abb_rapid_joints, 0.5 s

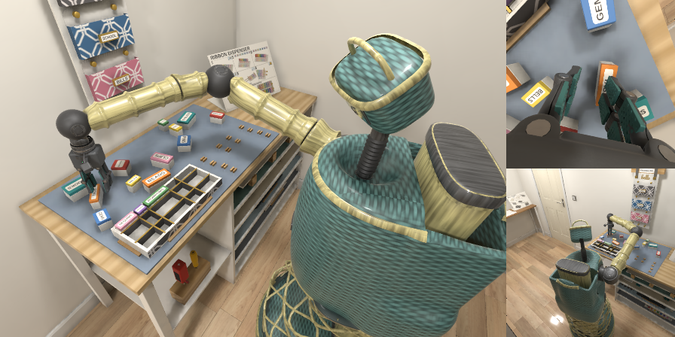R joints 109 16 75 74 112 85 -58, 857 56 94, -1 3 -100, 92 39 1, 40. Torso joints 438. Base. Camera 194 574 768, 18 -73 -66, -96 -27 3
MoveAbsJ [109.0,15.5,75.2,73.7,111.6,85.0,-57.7], vmax, fine, tool0;
g_MoveTo 39.6;
Set_torso [437.5];
Set_base [0.0,0.0,0.0];

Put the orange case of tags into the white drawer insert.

MoveAbsJ [107.2,11.9,75.3,66.6,110.2,87.0,-71.6], vmax, fine, tool0;
Set_base [0.1,0.0,0.0];
